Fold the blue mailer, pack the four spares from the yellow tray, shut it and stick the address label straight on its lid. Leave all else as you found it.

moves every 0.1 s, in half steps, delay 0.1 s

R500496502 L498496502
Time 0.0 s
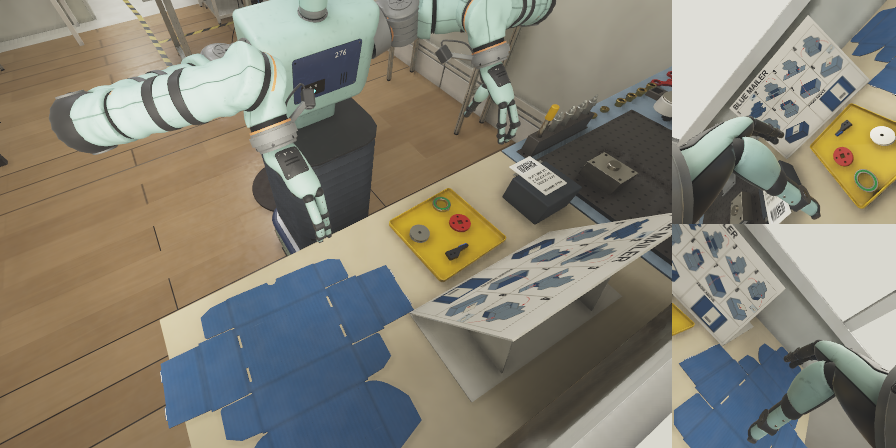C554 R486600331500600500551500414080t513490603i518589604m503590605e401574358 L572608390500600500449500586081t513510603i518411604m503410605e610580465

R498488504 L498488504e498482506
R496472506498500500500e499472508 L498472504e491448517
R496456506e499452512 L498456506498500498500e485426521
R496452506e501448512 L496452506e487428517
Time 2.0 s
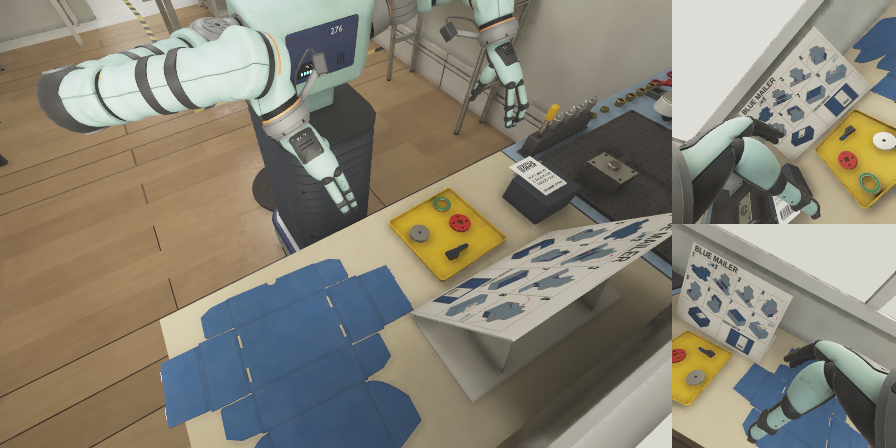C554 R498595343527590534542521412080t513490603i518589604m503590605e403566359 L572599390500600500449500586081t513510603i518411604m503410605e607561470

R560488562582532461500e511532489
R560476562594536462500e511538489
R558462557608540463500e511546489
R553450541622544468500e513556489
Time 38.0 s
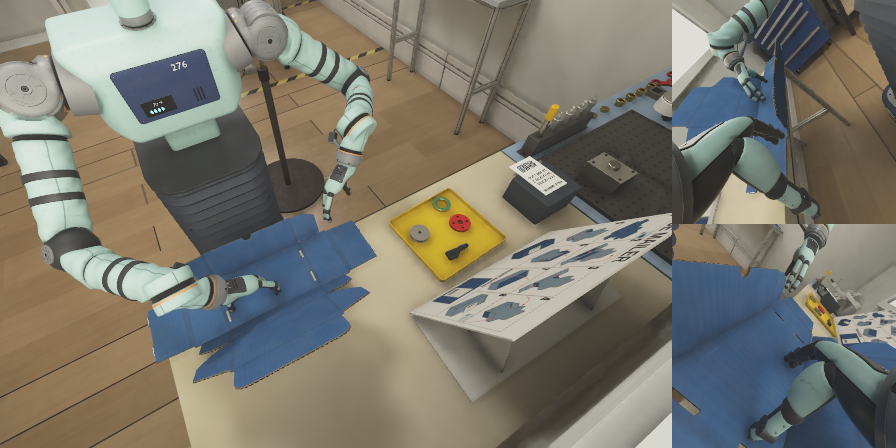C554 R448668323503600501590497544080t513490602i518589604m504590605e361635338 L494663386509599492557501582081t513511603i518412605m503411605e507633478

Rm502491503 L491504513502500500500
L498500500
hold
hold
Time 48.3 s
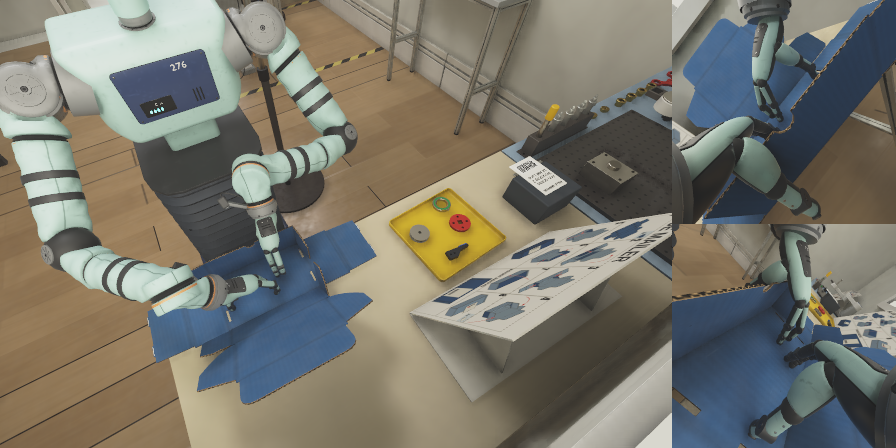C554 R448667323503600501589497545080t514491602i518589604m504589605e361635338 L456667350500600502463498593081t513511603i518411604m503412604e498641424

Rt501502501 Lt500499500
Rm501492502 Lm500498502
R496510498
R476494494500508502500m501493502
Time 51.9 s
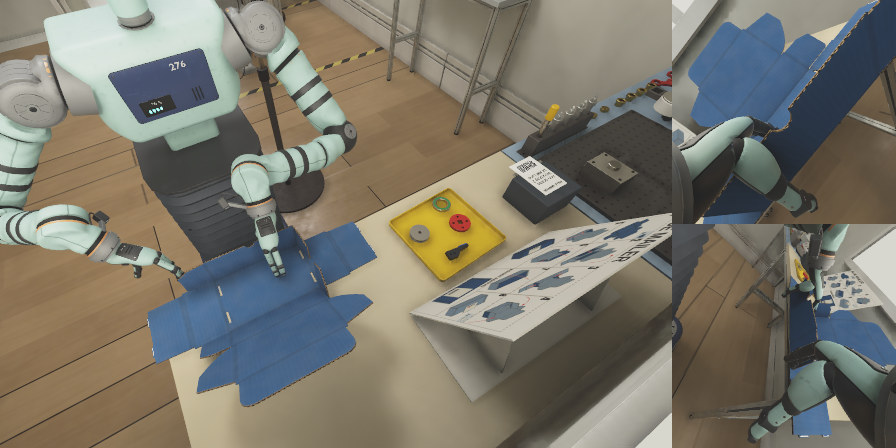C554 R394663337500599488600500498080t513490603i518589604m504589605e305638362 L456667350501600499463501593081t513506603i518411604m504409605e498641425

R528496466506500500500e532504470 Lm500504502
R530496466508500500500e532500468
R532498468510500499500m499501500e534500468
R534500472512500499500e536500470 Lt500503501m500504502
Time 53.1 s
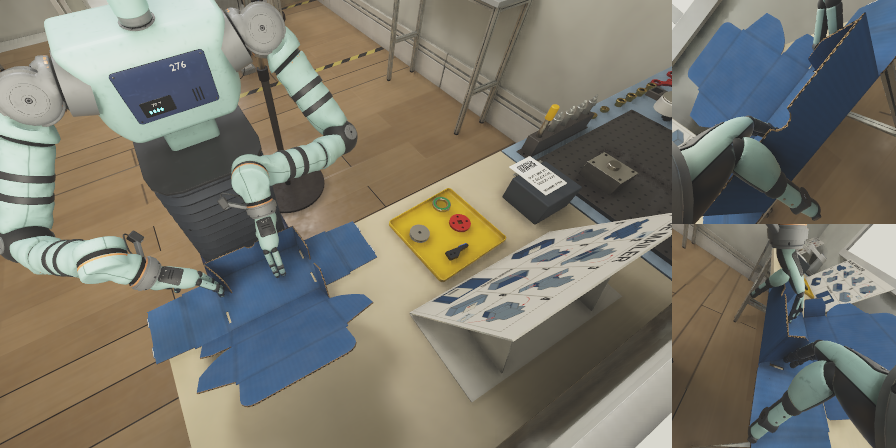C554 R418665328500600506600500498080t513490603i518588605m503590605e329640346 L456667350501600499463501593081t513511603i518411604m503410605e498641425

R519500541i500502499
R512502537i500504498 Lm500506502
R509500521i501505498e509512509 Lt500499500
R508498501i501506498
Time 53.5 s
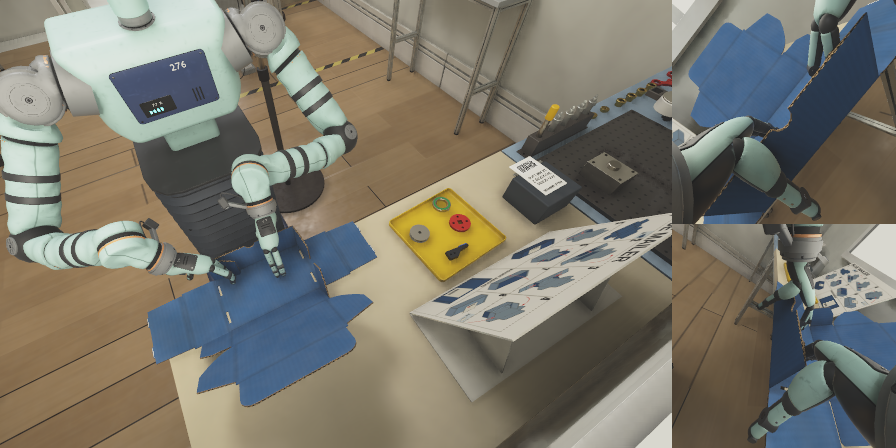C554 R422665336500600505600500498080t513490603i517586605m503590605e332643348 L456667350501600499463501593081t513511603i518411604m504409605e498641425

R509496481
R508494465i501505498
R503494458 Lt500499500m500507502
R501494456
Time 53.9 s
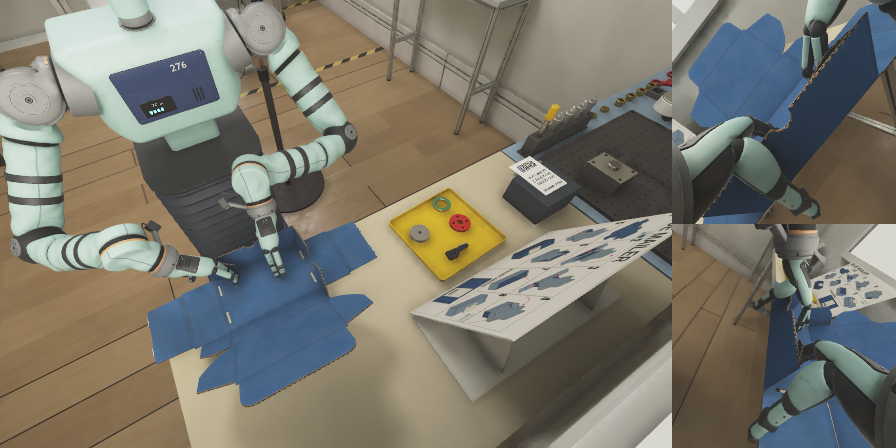C554 R424665333500600506600500498080t513490603i518591603m503590605e334642346 L456667350501600499463501593081t513510603i518411604m503409605e498641424

R501494456i500499500 Lt501498500
R491492456498498500500
R465484454496492500500e477484491 Lt501498500
R443480449496488500500
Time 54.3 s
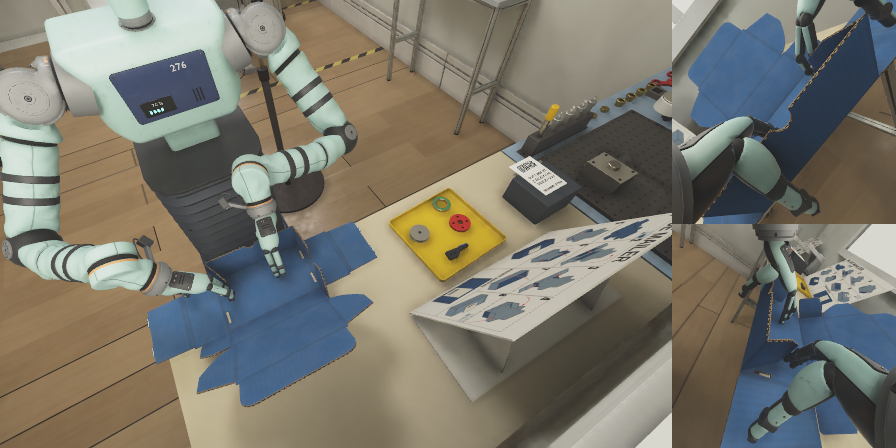C554 R423664323500600505600500499080t513490603i518587605m503590605e335639343 L456667350501600499463501593081t513508603i518411604m503410605e498641424

R444480439500492500500 Lt500498500m500507502
R457482429510502499500i500503499
R475486419522512499500
R487488413528518500500 Lm501508503
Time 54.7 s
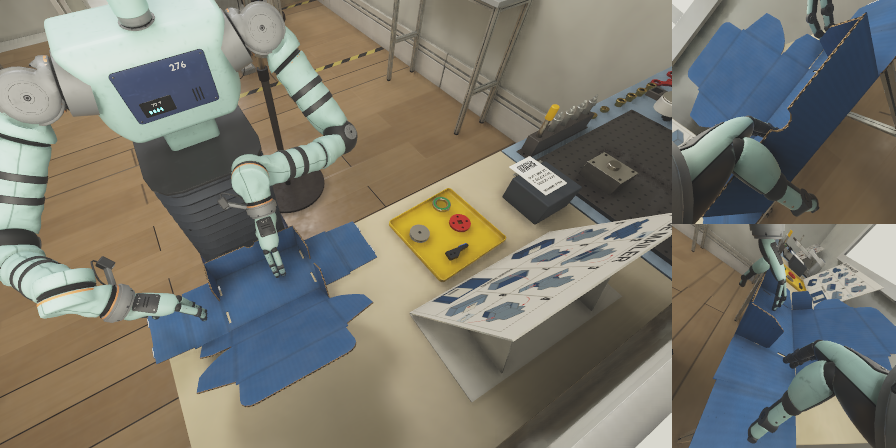C554 R412660310501600507600499504080t513490603i518586605m503590605e328633339 L456667350501600499463501593081t514506603i518411604m503409605e498641425

R490490408530520502500
R499500414528520500500
R518530431 Lt499500500
R529548452502504502500
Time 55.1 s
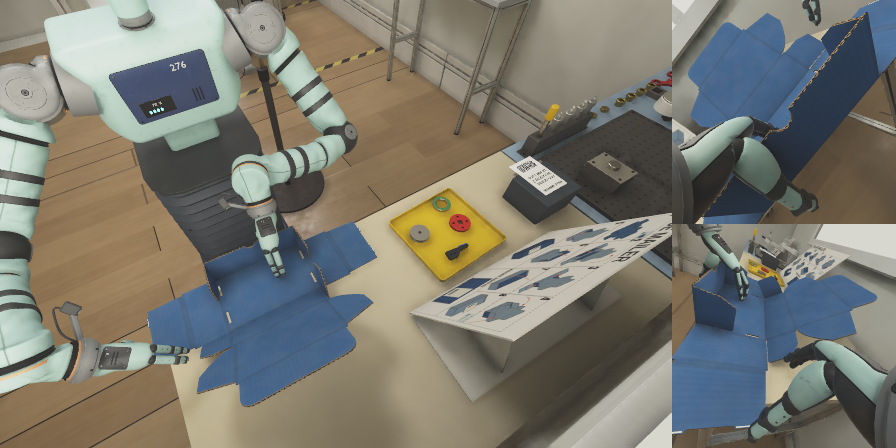C554 R410658291504595530599499490080t513490603i518588605m503590605e336626331 L456667350501600499463501593081t514506603i518411604m504410605e498641425

R521532477
Lm500508502
R502500502
hold
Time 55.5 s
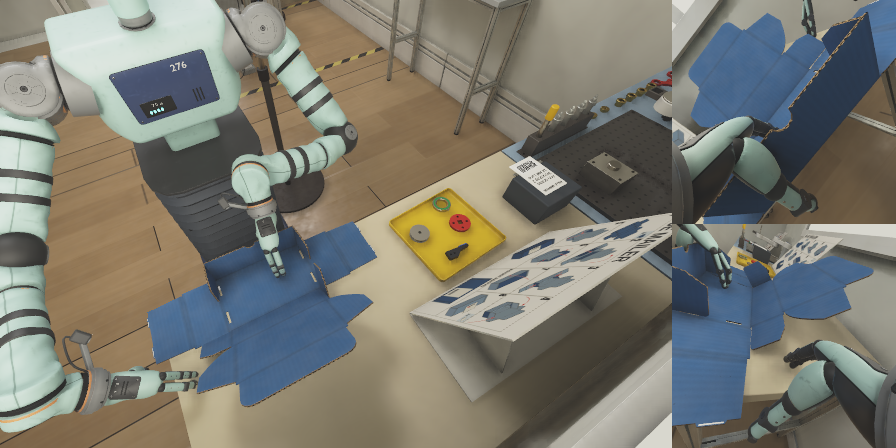C554 R413665284504595531599500488080t513490603i518588605m503590605e345625329 L456667350501600499463501593081t513506603i518411604m504410605e498641425

hold
hold
R502498502
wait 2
Lt501500500
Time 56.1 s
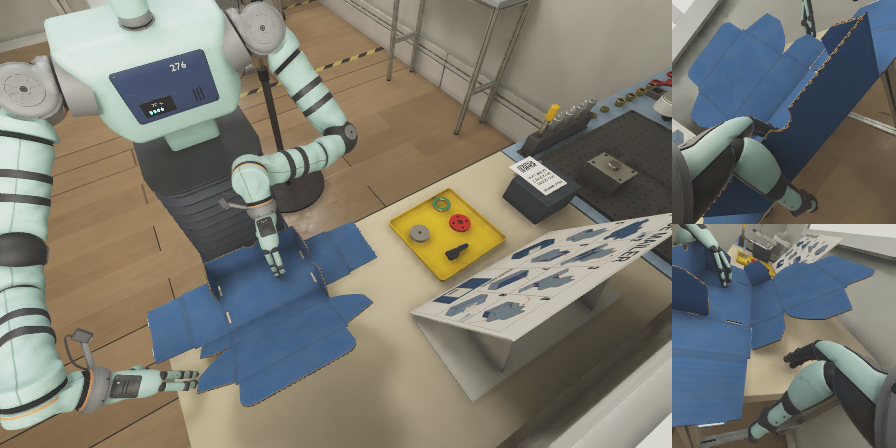C554 R413665284504595530599500488080t513490603i518588605m503590605e345625329 L456667350501600499463501593081t513506603i518411604m503410605e498641425

hold
R508498505
R533496520
R548492535500498500500 Lm500509503
R530484538498496500500e502514508
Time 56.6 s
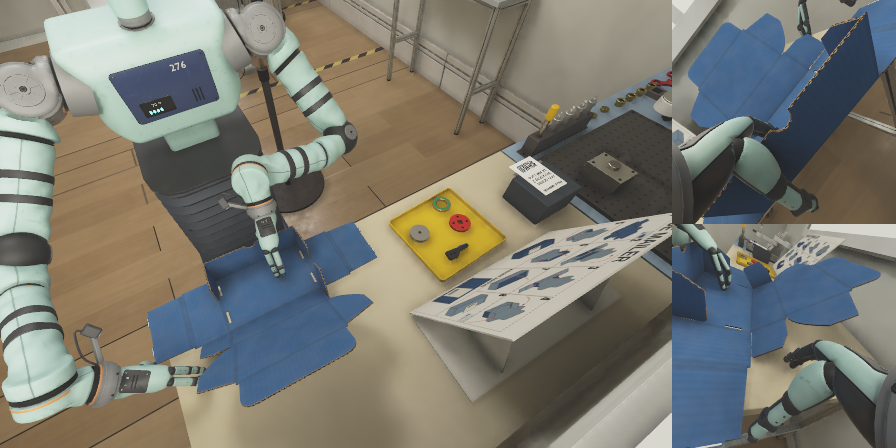C554 R418665287503595531599500488080t513490603i518588605m503590605e346626329 L456667350501600499463501593081t514506603i518411604m503410605e498641425

R504476538496492500500
R490476539494488500500
R488480539494486500500 Lt499500500
R495482540492482499500
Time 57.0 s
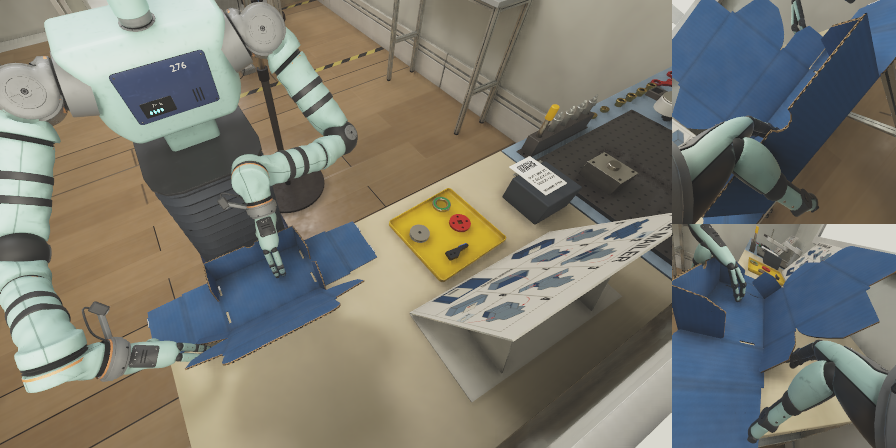C554 R419660295501596527600500495080t513490603i517588605m503590605e343628331 L456667350501600499463501593081t514506603i518411604m503410605e498641424

R501484544490480499500 Lm501509502
R511486543488482501500i501502499
R517492541488488501500
R523496541492494499500i502503499
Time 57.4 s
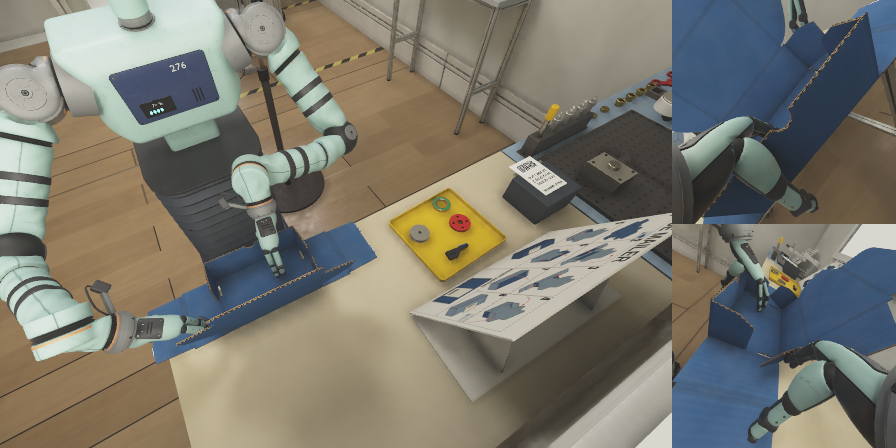C554 R419658304499598518600500508080t513490603i517587605m503590605e339629333 L456667350501600499463501593081t513506603i518411604m504410605e498641424

R526500538494498498500
R532504530i502506498
R538508524i500502499
R541512513i499500500m502502499
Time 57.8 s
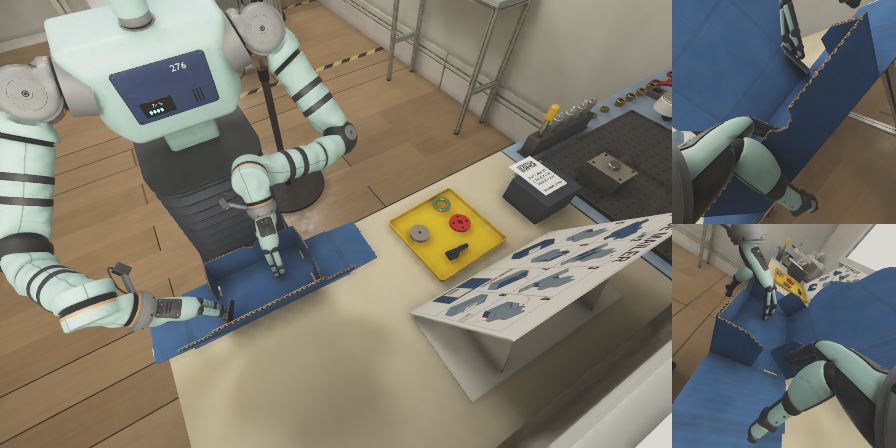C554 R425658311499599514600500509080t513490603i519590604m502588606e340631334 L456667350501600499463501593081t513506603i518411604m504410605e498641424

R542514503
R540516496m501503499e544508505
R534516492 Lt501500500
R522508497m500503500
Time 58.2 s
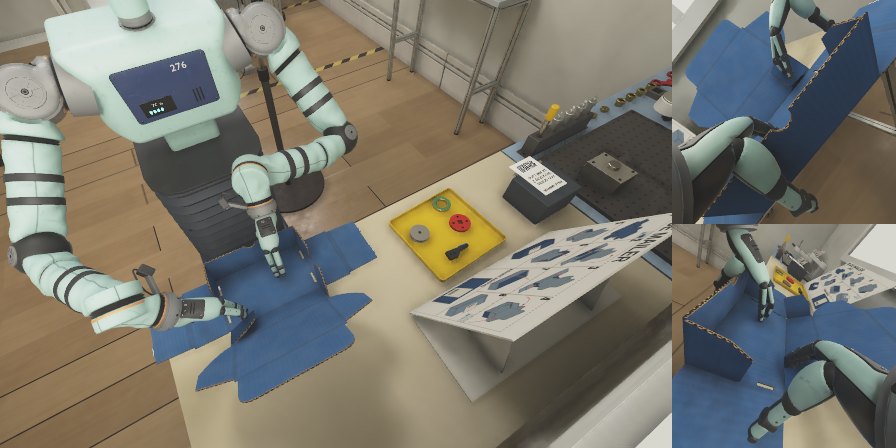C554 R434662312499599514600500509080t513490603i518590604m504589605e348633335 L456667350501600499463501593081t513506603i518411604m504410605e498641424

R508500503
R491486513
R477474519m499501500 Lm500509502
R471470518
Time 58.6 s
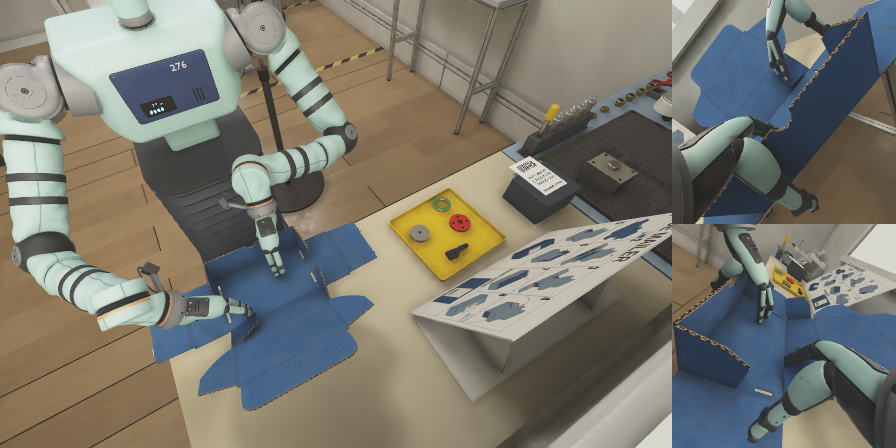C554 R434661313499599514600499509080t513490603i518590604m504591605e350633335 L456667350501600499463501593081t514506603i518411604m504410605e498641424

R471470518 Lt499500500
R469472518
R471474514m500499500
R483484509
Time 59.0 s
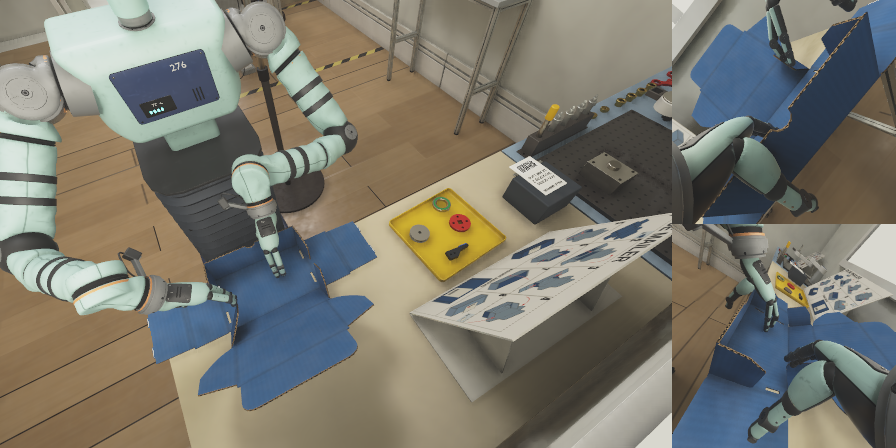C554 R428655317500599513600499509080t513490603i518590604m503591605e342632335 L456667350501600499463501593081t513506603i518411604m504410605e498641425

Lm500510503
hold
hold
hold
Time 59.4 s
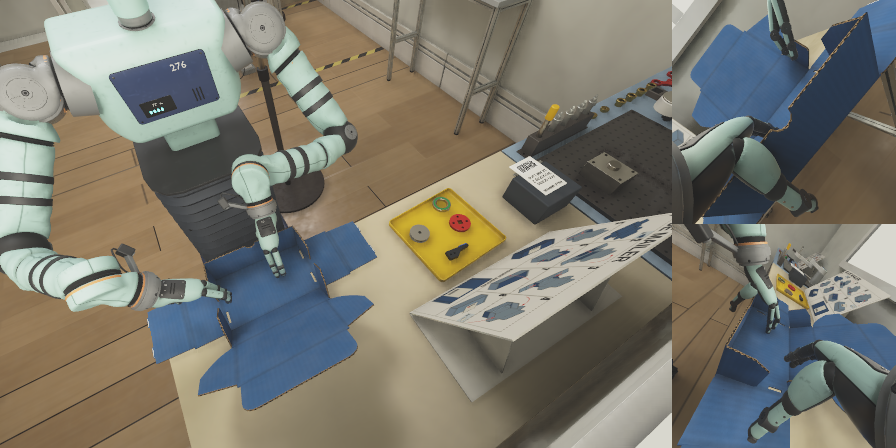C554 R426654318499599514600499509080t513490603i518590604m503590605e340631334 L456667350501600499463501593081t513506603i518411604m504410605e498641424

hold
hold
hold
hold
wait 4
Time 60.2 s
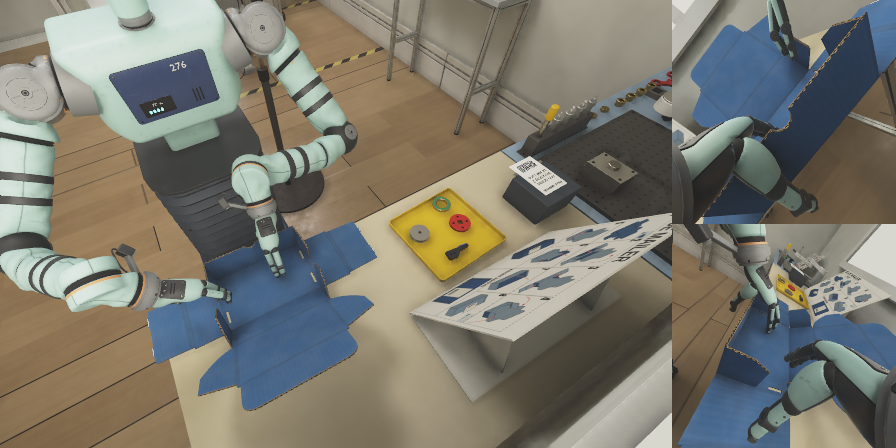C554 R426654318499599514600499509080t513490603i518590604m503590605e340631334 L456667350501600499463501593081t514506603i518411604m503410605e498641425

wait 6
Lt501500500
hold
hold
hold
hold
Lm500511503
Lt499500500
hold
hold
hold
hold
hold
Lm500510502
hold
hold
hold
hold
hold
R495474488516518501500t500506501i500495501m500494500
R489452479534534500500t500512501i500489501m500489500
R491454481542538493500t500512501i500488501m500487500
R497466488541538487500t500509501i500495500m500494500
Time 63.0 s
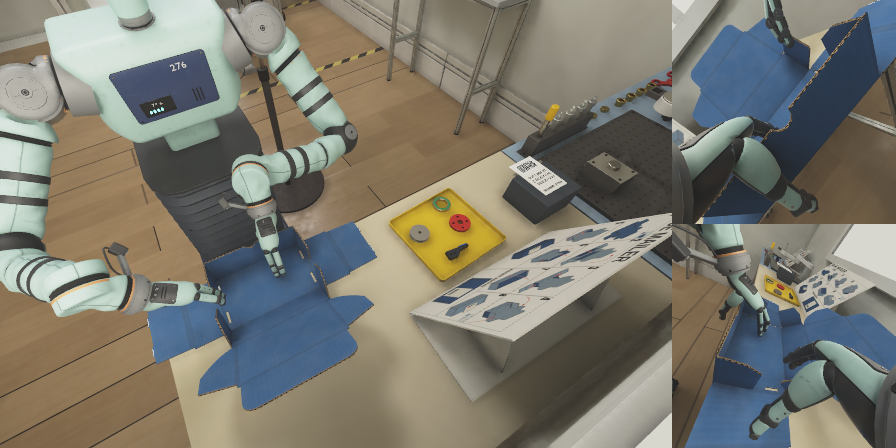C554 R425648316502596526600499496077t513494604i518584605m504584605e338628332 L456667350501600499463501593081t513506603i518411604m503410605e498641424

R506478494539538482500t500505499i500495500m500495500e487524521
R510488495539538480500t500502500i500493500m500496500e490536529
R510492499539536478500t500496499i500499500m500498500
R512494501537536476500t500501500i500499500m500499500
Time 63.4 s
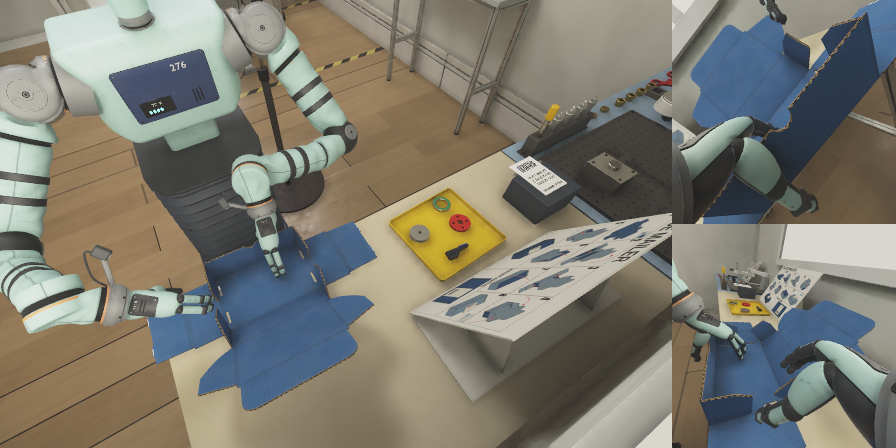C554 R426643314525583551594493466058t513504605i518574605m504576605e335632336 L456667350501600499463501593081t513506603i518411604m503410605e498641425

R514494503537538476500t500517499i500490500m500495500
R514496503539538476500t500499499i500501500m500499500
R514496503537536476500t500502500i500499500m500498500
R514496505537536476500t500492499i500506499m500502500
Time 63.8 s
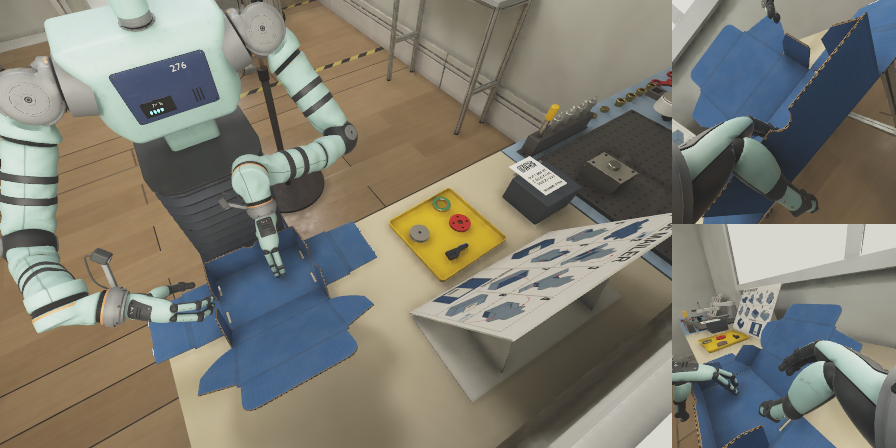C554 R430641315554559560578491439046t513512605i518569606m504572605e332640345 L456667350501600499463501593081t513506603i518411604m503410605e498641424

R514498505537536476500i500503500e510546562
R516500503537536478500e518544563
R522510493537536478500t500499500i500501500
R529520478531532480500
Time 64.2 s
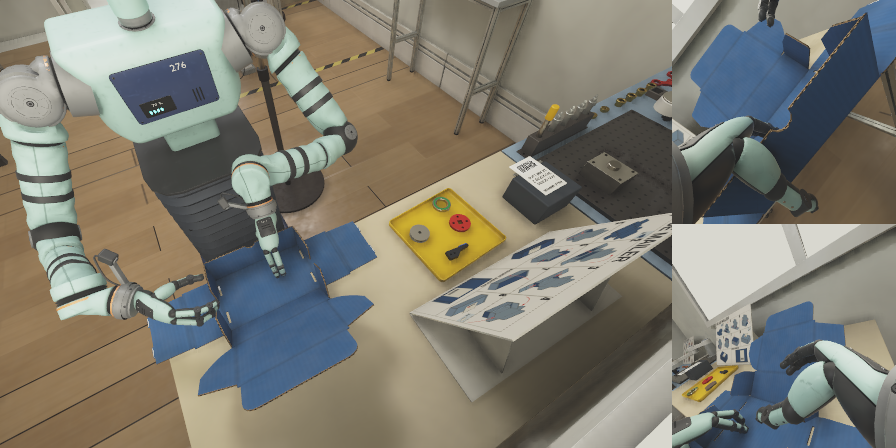C554 R434640315578530554557499418057t513504604i518575606m504574605e334650357 L456667350501600499463501593081t513506603i518411604m503410605e498641424

R533538458517518487500
R535548446506506496500
R522532463 Lm500511502
R507510488
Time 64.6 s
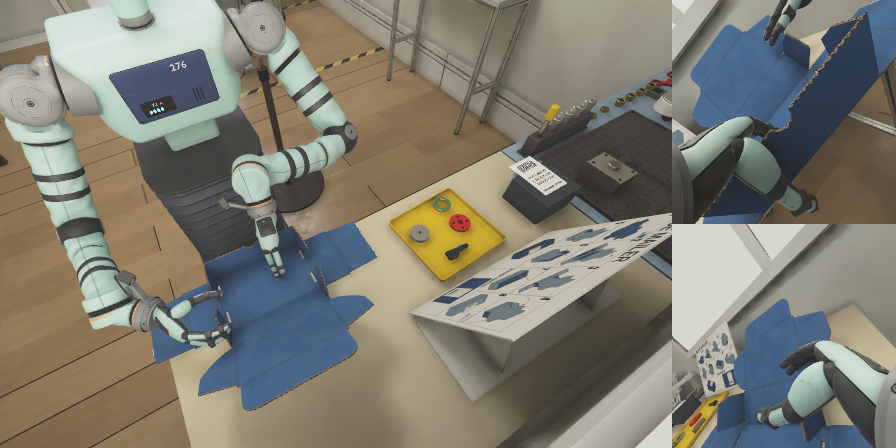C554 R440647306588513545545507411057t513504604i518575605m504574605e343653361 L456667350501600499463501593081t513506603i518411604m503410605e498641424

hold
Lt500499500
Lm500510503
hold
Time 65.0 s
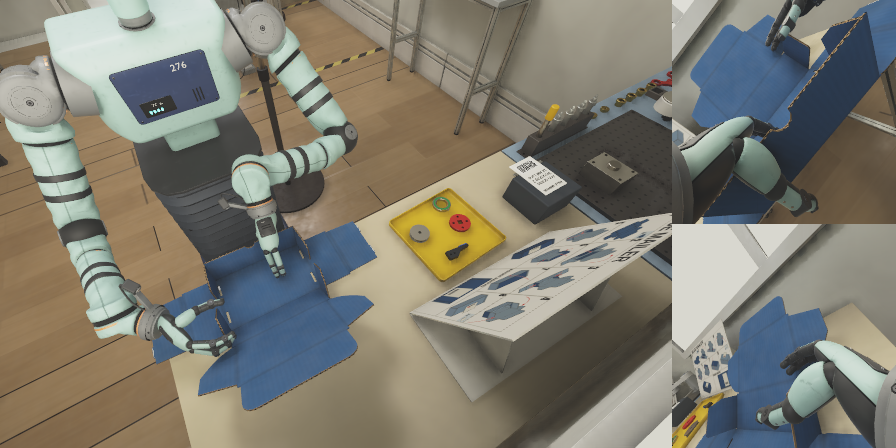C554 R441649305588514545545507411057t513504604i518575605m504574605e344653360 L456667350501600499463501593081t513506603i518411604m503410605e498641424

hold
R500498498
hold
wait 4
R495504510 Lm500511503
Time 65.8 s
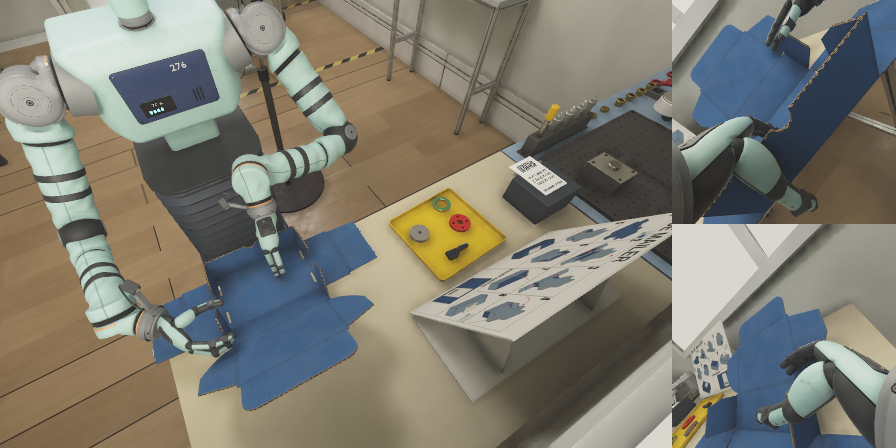C554 R441648305588514545545507411057t513504604i518575605m504574605e344653360 L456667350501600499463501593081t513506603i518411604m503410605e498641424

R489510521 Lt501500500
R490504525
R490498527
R488492527 Lm500511502
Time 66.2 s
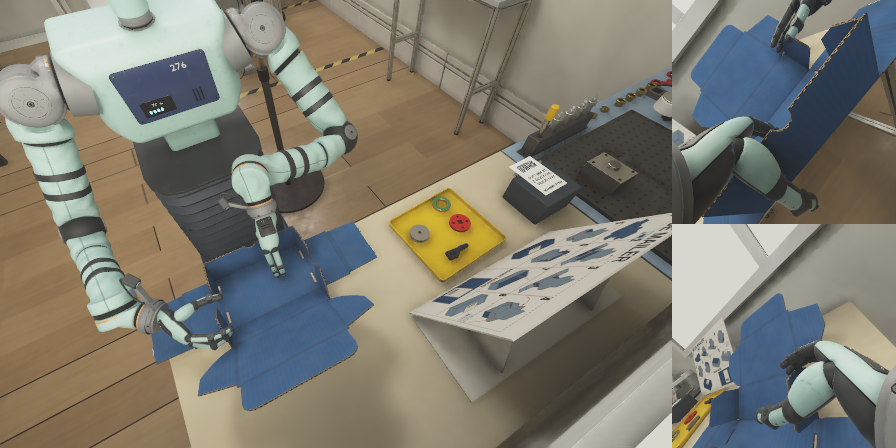C554 R439650309588514545544506411057t513504604i518575605m504574605e342654363 L456667350501600499463501593081t514506603i518411604m503410605e498641424

R488490527
R488492527 Lt499500500
R488494527e487508523
R488496529m499499500
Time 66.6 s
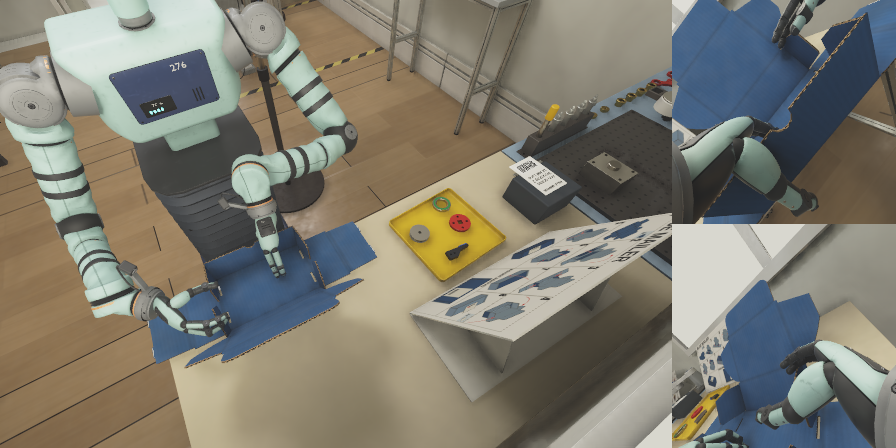C554 R436648314588515545544506411058t513504604i518575605m504575605e338655367 L456667350501600499463501593081t514506603i518411604m503410605e498641424

R488498529
R488502527
R488506525
R493508516492498495500
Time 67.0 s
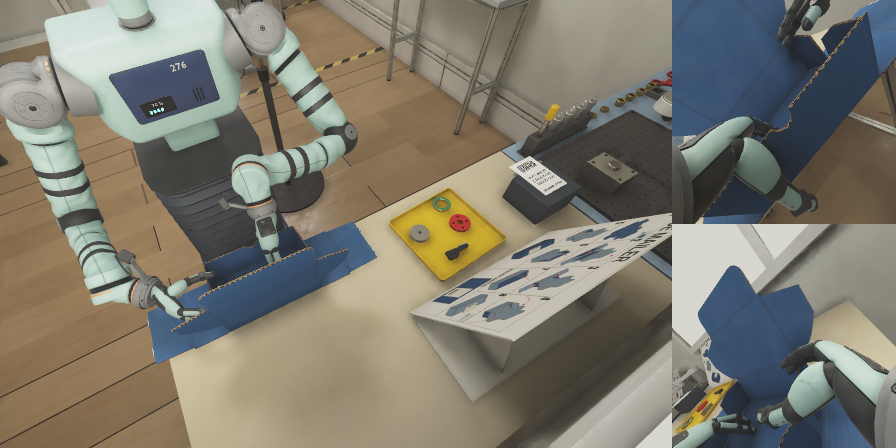C554 R433648320588514545544506411058t513504604i518575605m504575605e334657373 L456667350501600499463501593081t513506603i518411604m503410605e498641424

R498512506481496489500m498499501
R500514502479496489500
R502512502483498491500m498498500
R506510502488498495500
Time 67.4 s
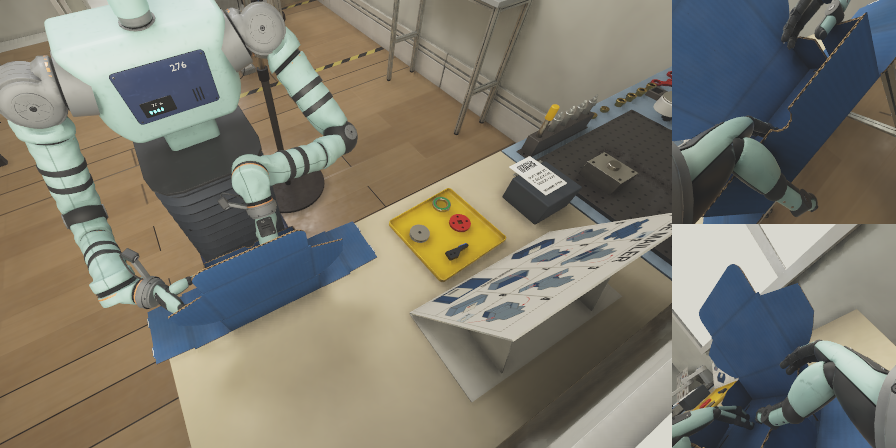C554 R432651322588514545546491412058t513504604i518575605m504575606e335658377 L456667350501600499463501593081t513506603i518411604m503410605e498641424

R508510503492498497500m498499500
R512510505496498496500t497499500 Lt500502501
R512510505498500498500t495499500 Lt499504501
R508508503t493498500 Lt500504500
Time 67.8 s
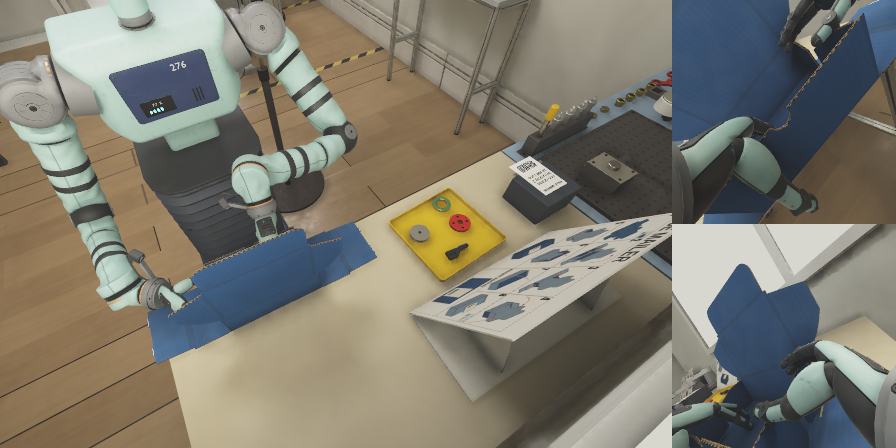C554 R434652323588514545547484413056t518506605i518575605m504574606e338659378 L456667350501600499463501593081t513507603i518411604m503410605e498641424

Rt491497499
Rt490496499m497499500 Lt500501500
Rt489496499
R502506502t489496499
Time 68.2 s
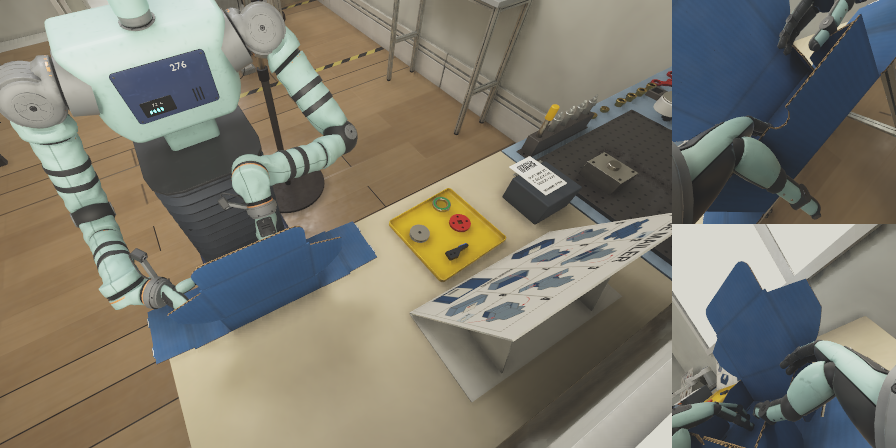C554 R434652323588514545547484413055t517506605i518575605m504574606e338659379 L456667350501600499463501593081t513510603i518411604m504410605e498641424

R500508506504500502500t488496498m497500499
R497510508508500505500t488495498
Rt487494498
hold
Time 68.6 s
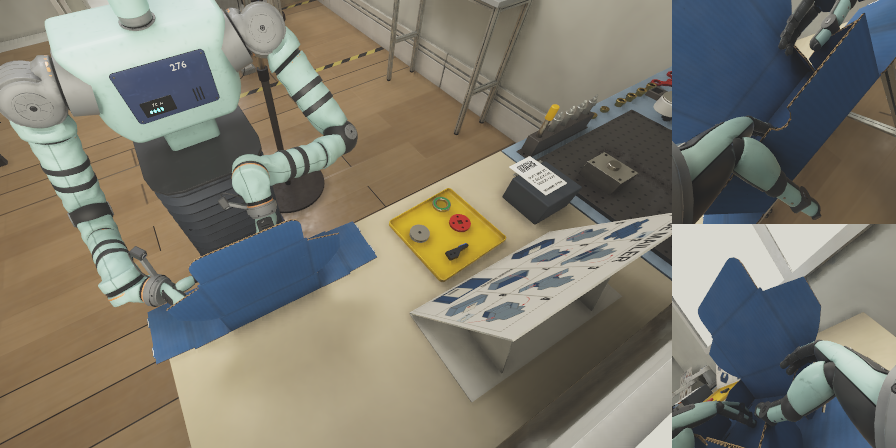C554 R434652324588514545547488412055t516507604i518575605m504575605e337659379 L456667350501600499463501593081t513511603i518411604m504410605e498641424

Rt486493498
Rt485492498 Lm499512503
hold
Rt484492497
R500512502t483492497m497499501
R498514506504498502500
R495514508508498505500t482492497
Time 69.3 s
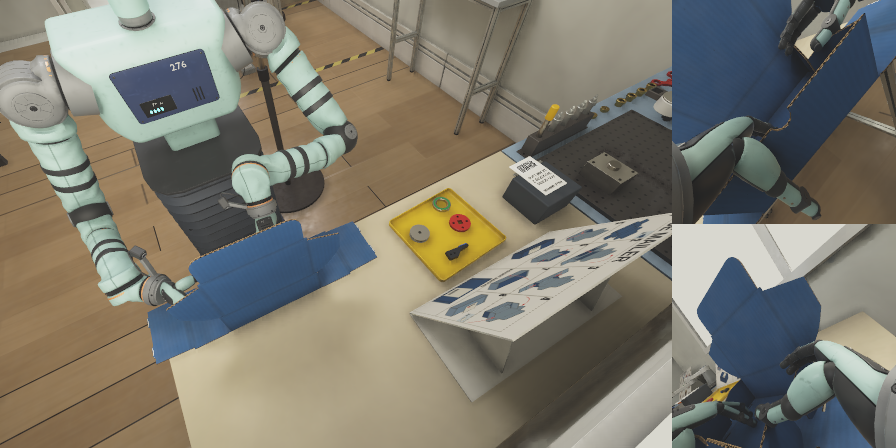C554 R434652325588514545547489412056t516506605i518575605m504575605e337659379 L456667350501600499463501593081t513511603i518411604m503410605e498641424

R496514506t482491496 Lt500499500m500513502
R498514504504500502500t493499499i500497500m498497500
Rt497509499i500492500m499494499
Rt498518499i500487500m498491500
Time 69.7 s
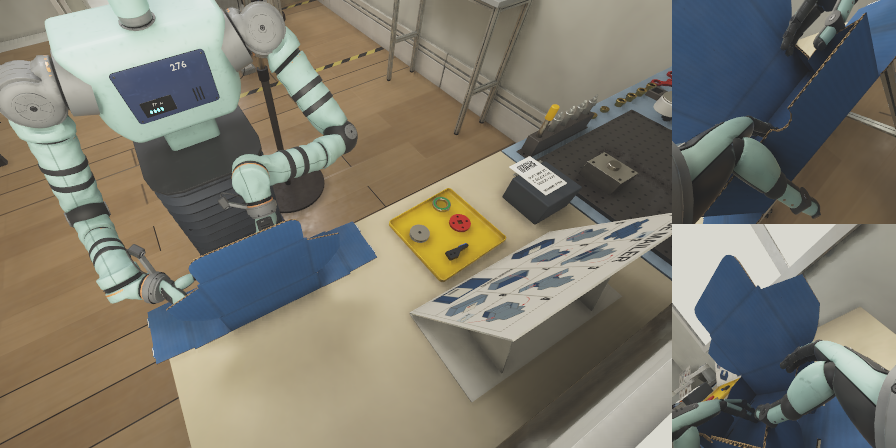C554 R433652325588514546547493412056t516507605i518573605m506578605e335658379 L456667350501600499463501593081t513510603i518411604m503410605e498641424

Rt498517498m497490499
Lt500501500
Rt498503500i500499500m496493500
R500508506506500504500t497494501i500504500m496496500
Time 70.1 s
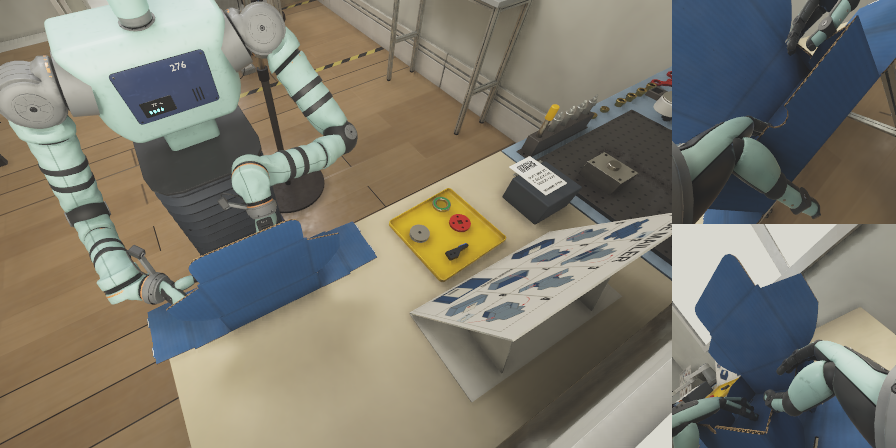C554 R433652325588514546547492412031t516524603i518562605m507574604e335659379 L456667350501600499463501593081t513511603i518411604m503410605e498641424

R499510510510500505500t497490501i500507500
R499510508510500505500t497489501i500507500m496498500
Rt496489501i500506500 Lm500512503
Rt496490501i500504500m495497501
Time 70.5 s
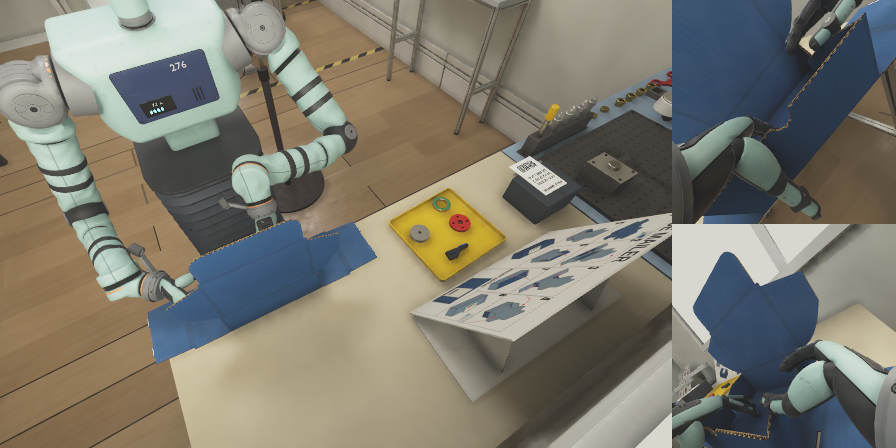C554 R433652327588514546547495412042t517518604i518568605m508576604e334658379 L456667350501600499463501593081t513511603i518411604m503410605e498641424

Rt496491500i500503500 Lm500513503
Rt496492500i500503500m495497501 Lt500499500
Ri500502500
hold
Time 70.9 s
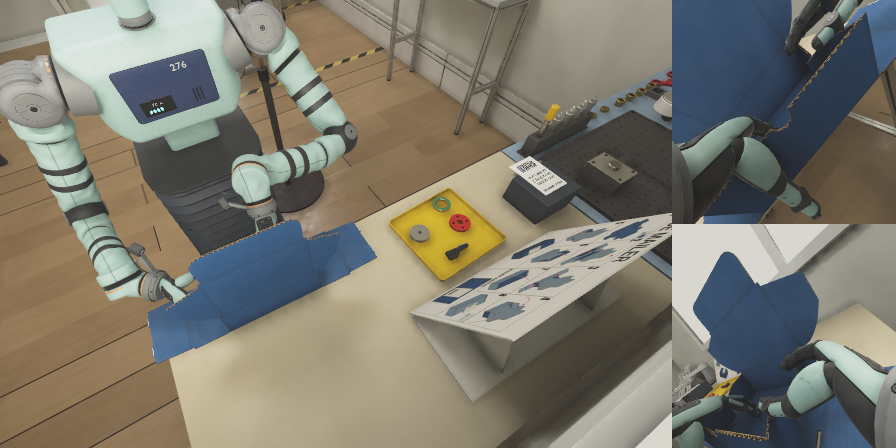C554 R433652327588514546547496412050t517512605i518572605m508578605e334658379 L456667350501600499463501593081t513511603i518411604m503410605e498641424

R498512504508498503500t495494500
R495514508512498505500i500501500
R497514508510500505500
Rt496495499
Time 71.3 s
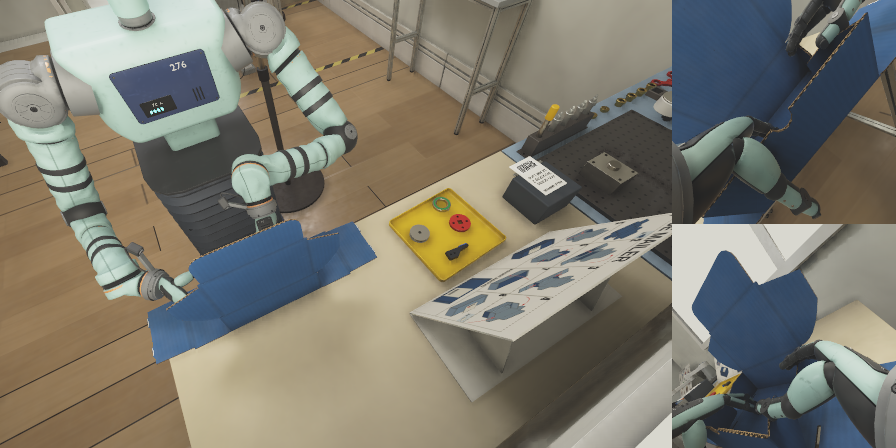C554 R432652328587514547547499412053t517510605i518573605m510580605e333658379 L456667350501600499463501593081t513510603i518411604m503410605e498641424

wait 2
Lm500514502
hold
Lt500499499
hold
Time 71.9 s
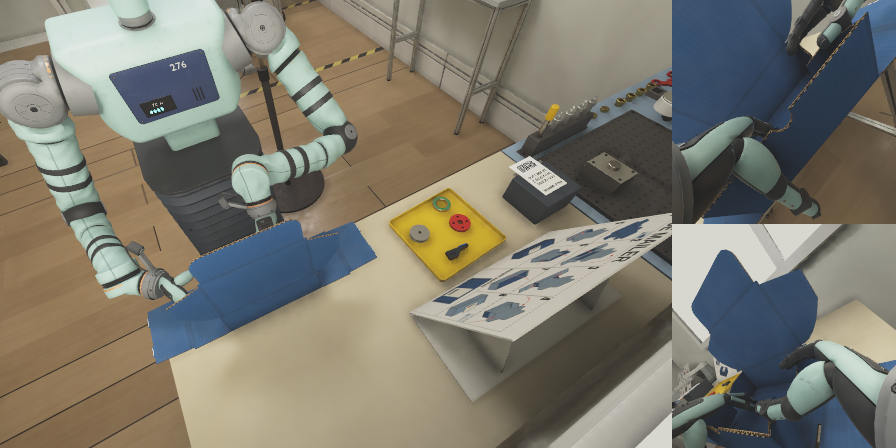C554 R432652328587514546547499412055t517509605i518573605m510581605e333658379 L456667350501600499463501593081t513510603i518411604m503410605e498641424

Lm500514502
Lt500498500
Lt500497501
Lt500496501
Lt500496501m500515502
Lt500497501
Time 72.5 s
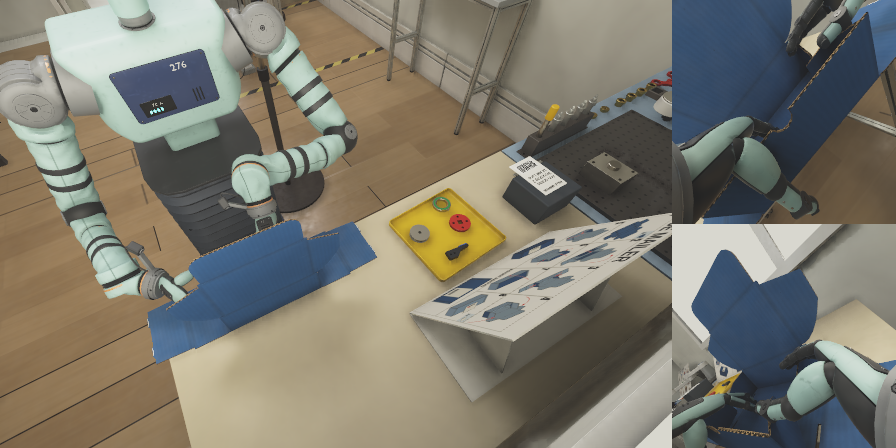C554 R432652328587514546547499412055t517509605i518573605m510581605e333658379 L456667350501600499463501593081t513508603i518411604m503410605e498641424

hold
Lt499500500
hold
hold
Lt501500500
Lt501500500
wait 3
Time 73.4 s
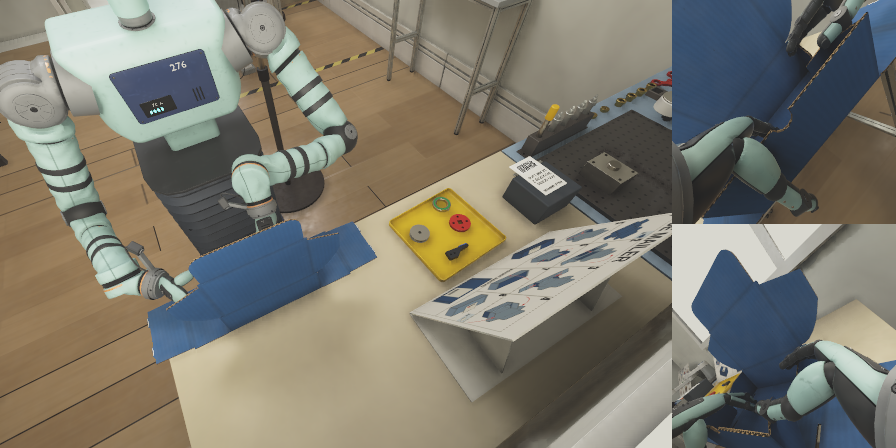C554 R432652328587514546547499412055t517509605i518573605m510581605e333658379 L456667350501600499463501593081t513506603i518411604m503410605e498641424

hold
hold
hold
hold
hold
Lt499500500
hold
hold
hold
hold
hold
hold
hold
Lm500515502
Lt500499500
hold
hold
hold
Lt501500500
hold
hold
hold
Lm500516502
hold
Lt499500500
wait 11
Lm500516503
hold
hold
hold
Lm500516502
hold
hold
hold
hold
hold
hold
hold
hold
hold
hold
Lm500516501
hold
hold
hold
Lm500516502
hold
hold
R502512498504500502500
R504510494500500500500
Lm500516503
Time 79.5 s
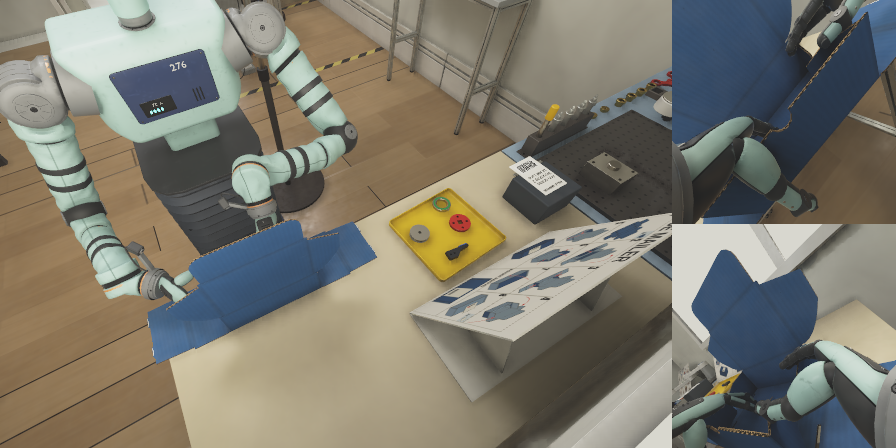C554 R432652327587514546547498412055t517508604i518573605m510580605e333658379 L456667350501600499463501593081t513506603i518411604m503410605e498641424

hold
hold
hold
hold
R504510496502500500500
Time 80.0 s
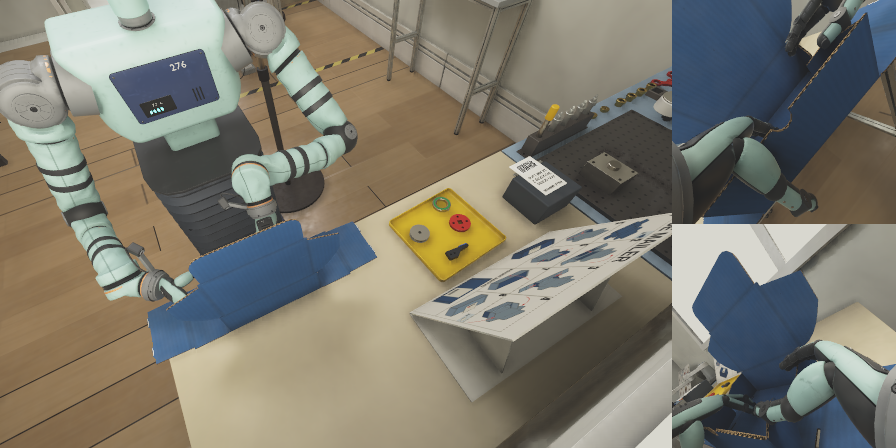C554 R433652327588514546547497412055t518507604i518573605m509578605e333658379 L456667350501600499463501593081t513506603i518411604m503410605e498641424

R505510492498500498500
hold
R504508496 Lt500503501
Lt500504500
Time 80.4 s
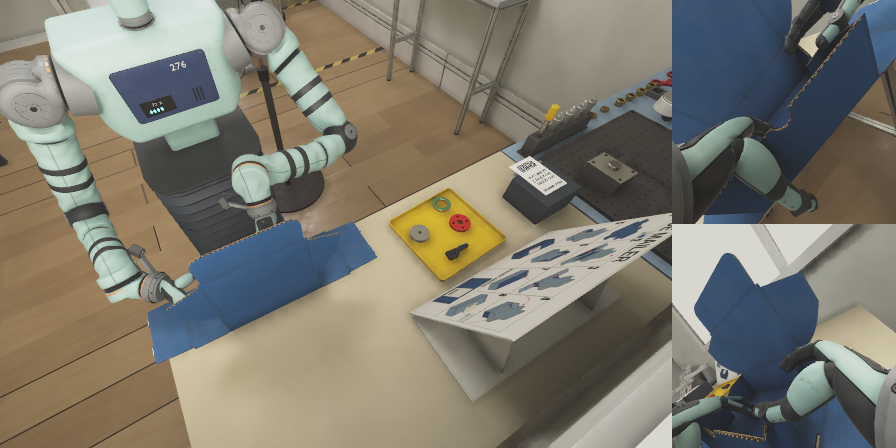C554 R433652326588514546547494412055t518506604i518573605m508575605e334658379 L456667350501600499463501593081t513506603i518411604m503410605e498641424

R502510498 Lt500504500
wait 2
R504508494500500500500
R505508490496500498500
R505508492
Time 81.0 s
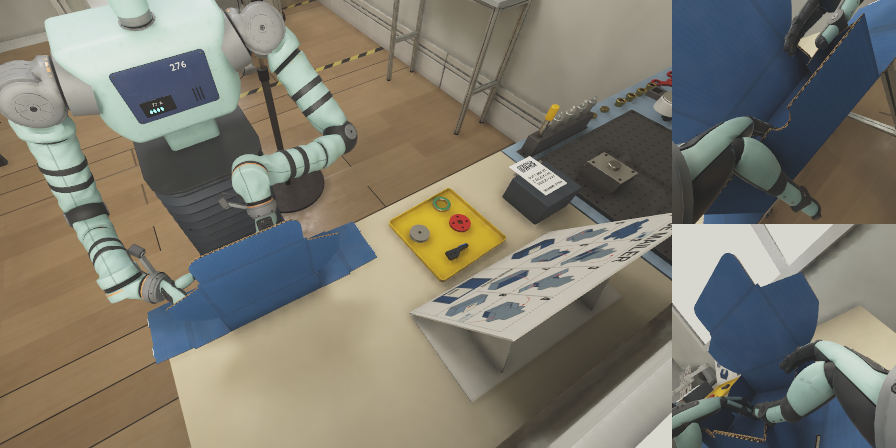C554 R433652326588514546547493412055t518506604i518573605m507573605e335658379 L456667350501600499463501593081t513511603i518411604m503410605e498641424

hold
hold
R504506494500500500500
R505506492
